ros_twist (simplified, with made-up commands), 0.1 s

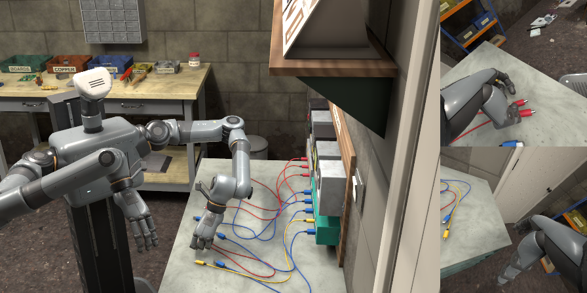R 503 -50 200, 0 0 -100, 100 0 0, 96, tips 17 -13 122, 29 106 123, 6 107 125, -18 107 121. L 439 185 13, -26 9 -96, -48 85 21, 9, tips 17 -28 108, 26 -64 109, 6 -44 75, -13 -40 66. Base. Camera 1516 -447 1002, -74 50 -45, 57 82 -3

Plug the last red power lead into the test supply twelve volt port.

right_twist: {linear: {x: 0.000, y: 0.000, z: 0.000}, angular: {x: 0.00, y: 0.00, z: 0.00}}
right_gripper: {position: 0.096}
right_thumb: {thumb_x: 0.000, thumb_y: 0.000, thumb_z: 0.000}
right_index: {index_x: 0.000, index_y: 0.000, index_z: 0.000}
right_middle: {middle_x: 0.000, middle_y: 0.000, middle_z: 0.000}
right_ring: {ring_x: 0.000, ring_y: 0.000, ring_z: 0.000}
left_twist: {linear: {x: 0.000, y: -0.001, z: -0.014}, angular: {x: 0.00, y: 0.00, z: 0.00}}
left_gripper: {position: 0.009}
left_thumb: {thumb_x: 0.000, thumb_y: 0.000, thumb_z: 0.000}
left_index: {index_x: 0.000, index_y: 0.000, index_z: 0.000}
left_middle: {middle_x: 0.000, middle_y: 0.000, middle_z: 0.000}
left_ring: {ring_x: 0.000, ring_y: 0.000, ring_z: 0.000}
cmd_vel: {linear: {x: 0.000, y: 0.000}, angular: {z: 0.00}}
